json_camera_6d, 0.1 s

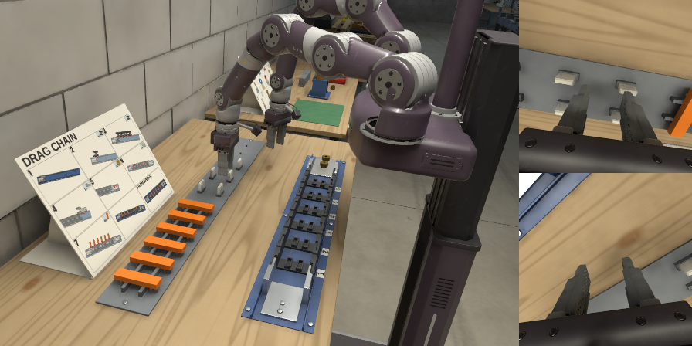R 57 -108 1546, -8 89 44, -65 29 -70, 44. L -104 -15 1329, -7 90 44, -25 41 -88, 42. Base. Camera 656, 7 -90 -44
{"right": {"position": [0.057, -0.108, 1.546], "rotation": [0.758, 0.338, -0.558, -0.648, 0.292, -0.703], "gripper": 0.044}, "left": {"position": [-0.104, -0.015, 1.329], "rotation": [0.966, 0.171, -0.193, -0.248, 0.410, -0.878], "gripper": 0.042}, "base": [0.000, 0.000, 0.000]}

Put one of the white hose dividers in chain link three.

{"right": {"position": [0.056, -0.108, 1.545], "rotation": [0.758, 0.339, -0.558, -0.648, 0.293, -0.703], "gripper": 0.044}, "left": {"position": [-0.105, -0.015, 1.328], "rotation": [0.966, 0.171, -0.193, -0.248, 0.411, -0.877], "gripper": 0.042}, "base": [0.003, -0.041, 0.002]}
